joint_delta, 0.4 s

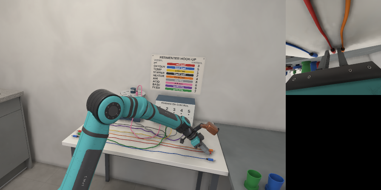R joints 32 17 101 -58 44 90, 697 -547 18, 7 -74 -67, 99 10 0, 25. Camera -336 -468 652, 91 30 -30, 33 -94 4

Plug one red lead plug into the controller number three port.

R500501500500499500475
